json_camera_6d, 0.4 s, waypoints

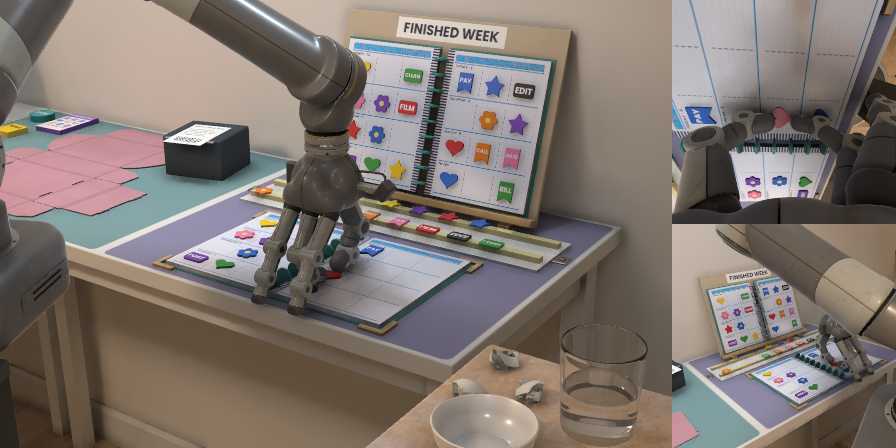R -11 69 1410, 1 94 34, -59 28 -76, 19, tips 0 -23 158, 30 110 168, 0 19 160, -30 110 168. Base. Camera 589, -2 -93 -36
{"arm": {"position": [-0.011, 0.069, 1.410], "rotation": [0.810, 0.197, -0.553, -0.587, 0.283, -0.759], "gripper": 0.019, "thumb": [0.000, -0.023, 0.158], "index": [0.030, 0.110, 0.168], "middle": [0.000, 0.019, 0.160], "ring": [-0.030, 0.110, 0.168]}, "base": [0.000, 0.000, 0.000]}

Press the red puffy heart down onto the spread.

{"arm": {"position": [-0.012, 0.064, 1.407], "rotation": [0.810, 0.199, -0.552, -0.587, 0.265, -0.765], "gripper": 0.032, "thumb": [0.000, -0.029, 0.158], "index": [0.030, 0.120, 0.161], "middle": [0.000, 0.026, 0.160], "ring": [-0.030, 0.120, 0.161]}, "base": [0.000, 0.000, 0.000]}
